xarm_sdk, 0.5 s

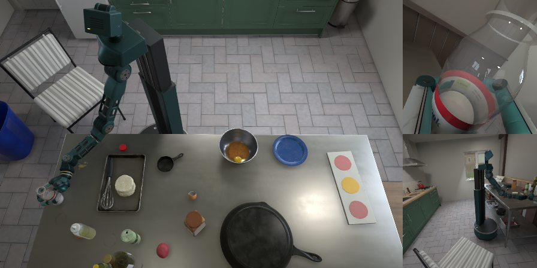R 776 143 974, 100 9 -2, 9 -100 -2, 8, tips 0 -25 148, 5 3 146, -6 3 146. Base. Camera 399 979 2306, -31 -36 -88, -72 69 -2
arm.set_servo_cartesian([776.3, 143.0, 974.1, -135.5, -88.1, -39.6])
arm.set_gripper_position(48)
arm.move_thumb(0.0, -24.7, 148.3)
arm.move_index(5.3, 3.1, 145.8)
arm.move_middle(-5.7, 3.3, 145.8)
base.move(0.0, 0.0, 0.0)

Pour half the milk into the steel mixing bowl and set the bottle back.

arm.set_servo_cartesian([769.8, 148.6, 1004.3, -140.1, -89.2, -34.0])
arm.set_gripper_position(68)
arm.move_thumb(0.0, -0.9, 136.5)
arm.move_index(-16.7, -12.0, 126.8)
arm.move_middle(17.3, -11.7, 125.8)
